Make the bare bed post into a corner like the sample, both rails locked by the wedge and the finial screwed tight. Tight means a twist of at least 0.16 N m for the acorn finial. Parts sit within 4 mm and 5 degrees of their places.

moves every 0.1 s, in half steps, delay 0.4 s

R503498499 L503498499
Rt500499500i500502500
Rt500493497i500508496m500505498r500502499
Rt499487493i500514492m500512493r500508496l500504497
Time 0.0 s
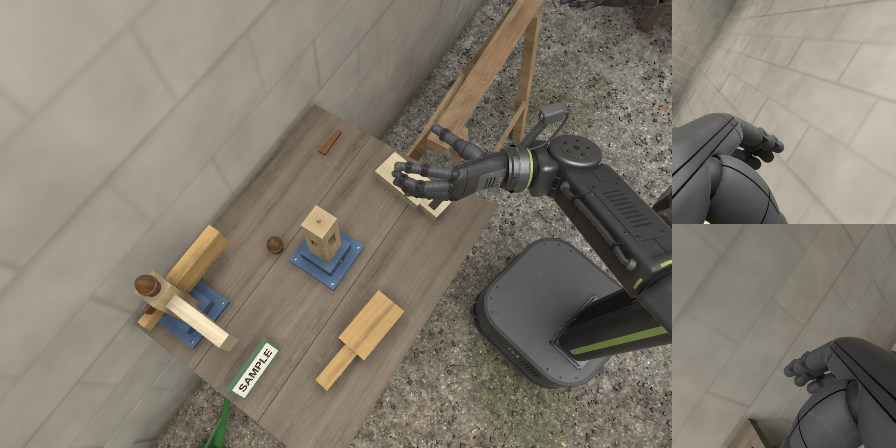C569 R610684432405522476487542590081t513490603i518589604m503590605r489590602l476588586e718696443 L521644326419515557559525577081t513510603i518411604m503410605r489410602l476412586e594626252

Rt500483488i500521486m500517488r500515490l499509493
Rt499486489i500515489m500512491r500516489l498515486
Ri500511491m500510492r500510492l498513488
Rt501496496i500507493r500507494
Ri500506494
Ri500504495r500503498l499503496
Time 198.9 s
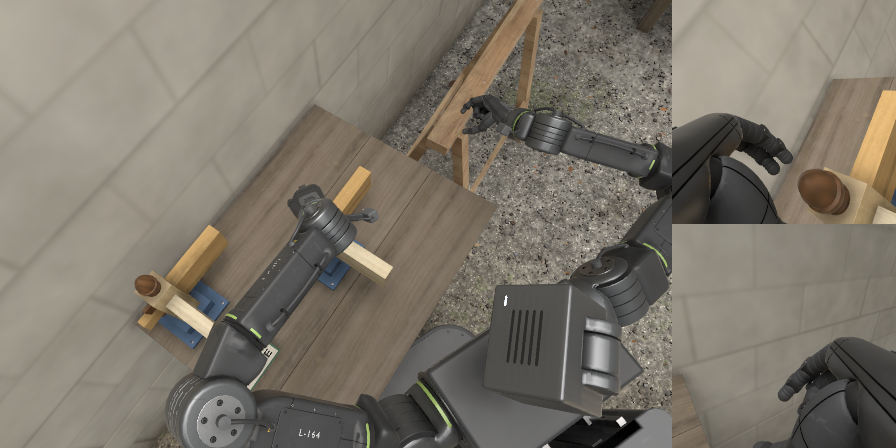C569 R561729393436577510499487599023t512515604i513564605m506537562r492533555l482533550e659711337 L481705324498600501540502408054t512494605i520427605m505427605r492467556l482468550e452653234

L520482439
L511490466
hold
hold
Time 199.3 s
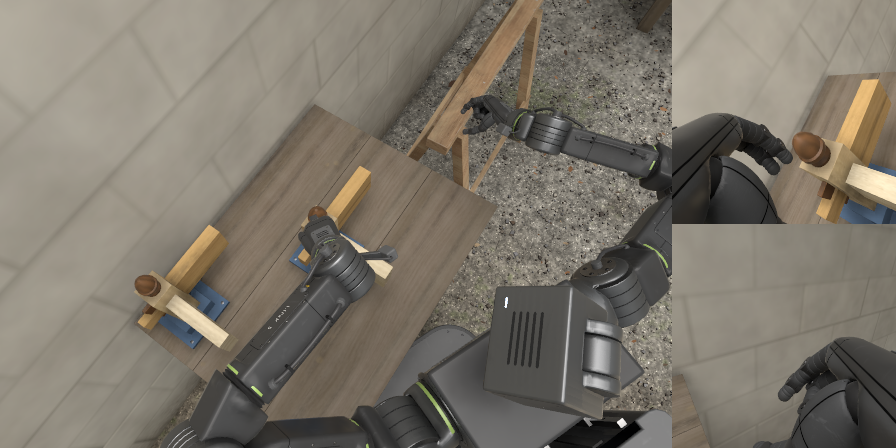C569 R561729393436577510499486599023t512515604i513564605m506537562r492533555l482533550e659711337 L488699305498600501540502408054t512494605i520427605m505427605r492467556l482468550e452654221

hold
hold
L490522492496508499500
L477546489494518498500
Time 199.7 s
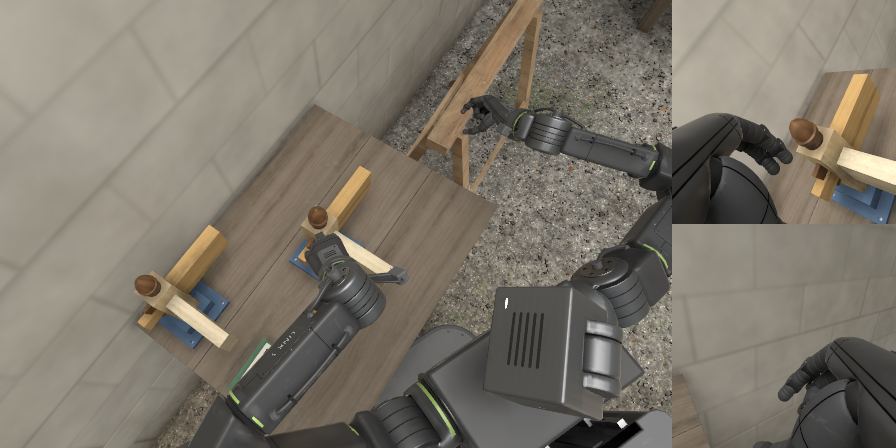C569 R561729393436577510499486599023t512515604i513564605m506537562r492533555l482533550e659711337 L489698300498600501540502408054t512494605i520427605m505427605r492467556l482468550e452655219

L464574483490528498500e464566477
L455588482490534498500
L452598479488538497500e460600471
L452602479488540497500
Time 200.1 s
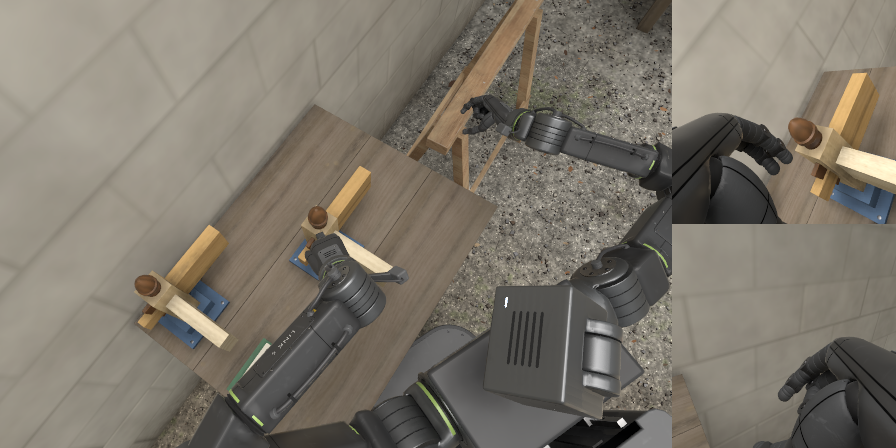C569 R561729393436577510499486599023t512515604i513564605m506537562r492533555l482533550e659711337 L489700300498600499538500408054t512494605i520427605m505427605r492467556l482468550e450658218

L450604478488542497500
L450604478488542497500
L450604478488540497500
L450602478487540499500e494570478
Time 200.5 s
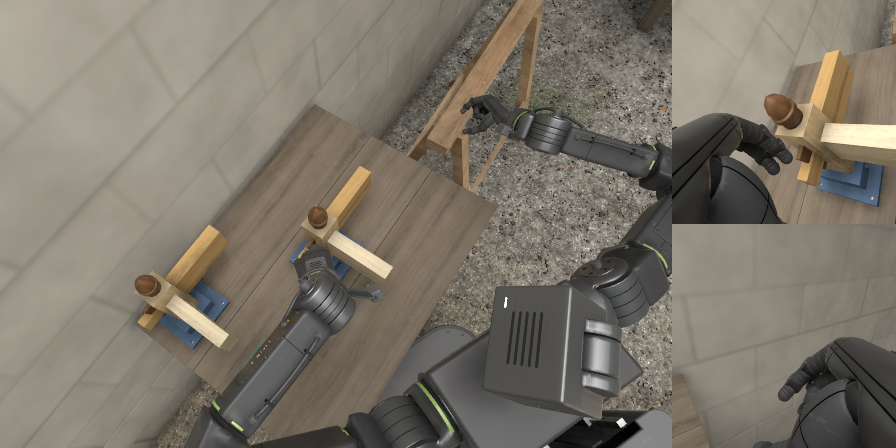C569 R561729393436577510499486599023t512515604i513564605m506537562r492533555l482533550e659711337 L481714297499600493519494402054t512494605i520427605m505427605r492467556l482468550e443673213

L452598479487538499500e496556483
L456592481487536499500e495548490
L462580483490532498500
L469566486492526499500
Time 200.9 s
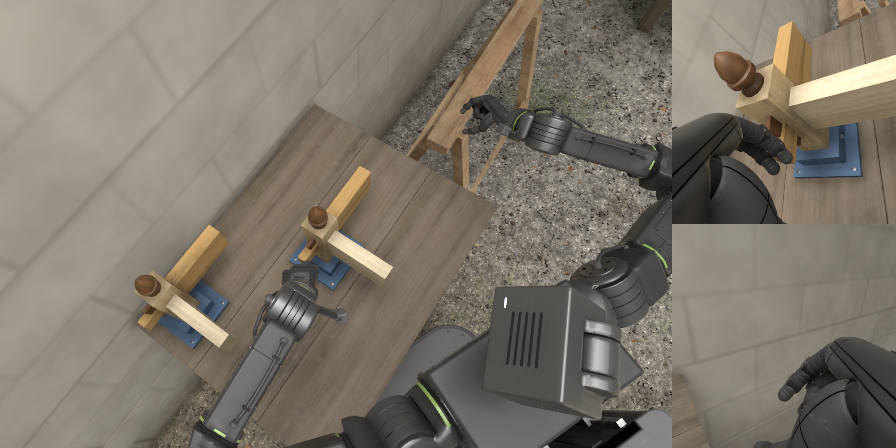C569 R561729392437577510499486599023t512515604i513564605m506537562r492533555l482533550e659711337 L473732294499599486495486401054t512494605i520427605m505427605r492467556l482468550e441687208

L480542490496518500500
hold
hold
hold
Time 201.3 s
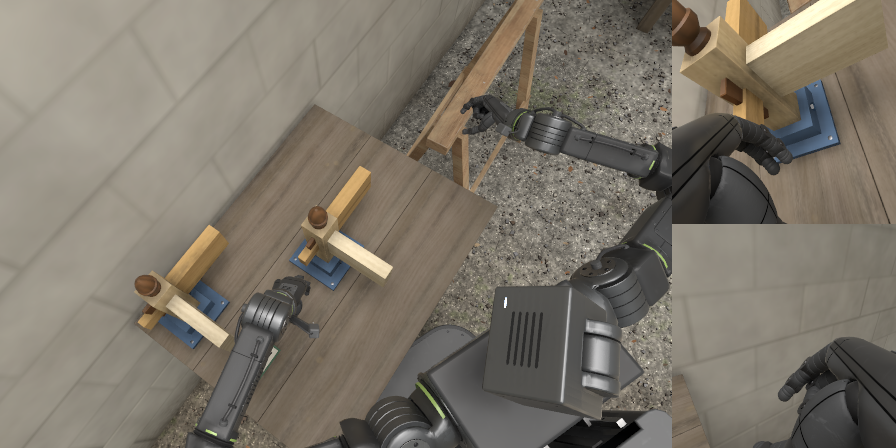C569 R561729393437577510499486599023t512515604i513564605m506537562r492533555l482533550e659711337 L465747291496598480474480406054t512494605i520427605m505427605r492467556l482468550e441694206

hold
hold
hold
hold
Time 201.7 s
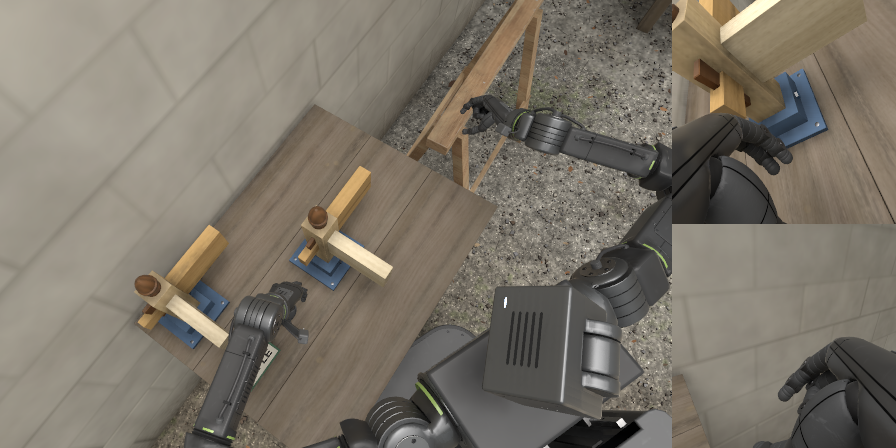C569 R561729393437577510499486599023t512515604i513564605m506537562r492533555l482533550e659711337 L463751290495598479469478407054t512494605i520427605m505427605r492467556l482468550e440694206

hold
hold
hold
hold
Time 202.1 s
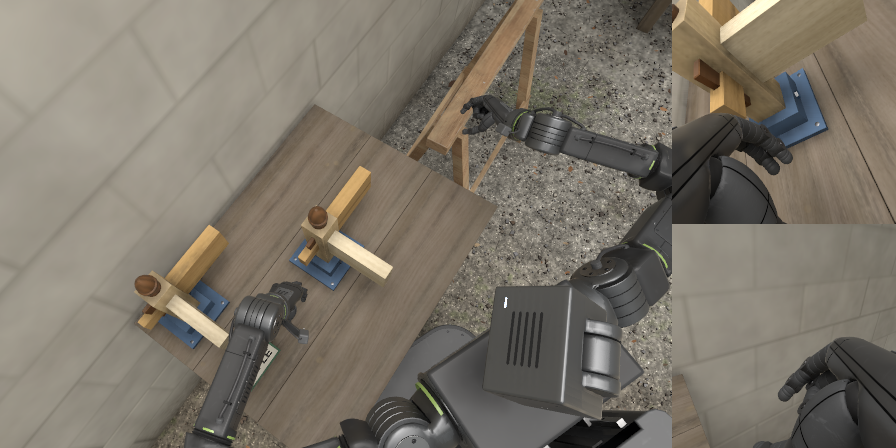C569 R561729393437577510499486599023t512515604i513564605m506537562r492533555l482533550e659711337 L463751290495598479469478407054t512494605i520427605m505427605r492467556l482468550e440694207

hold
hold
hold
hold
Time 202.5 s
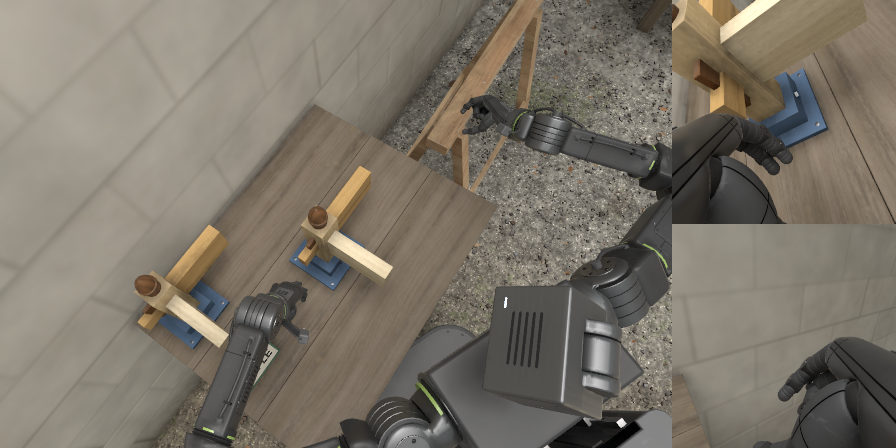C569 R561729393437577510499486599023t512515604i513564605m506537562r492533555l482533550e659711337 L463751290495598479469478407054t512494605i520427605m505427605r492467556l482468550e440694207

done
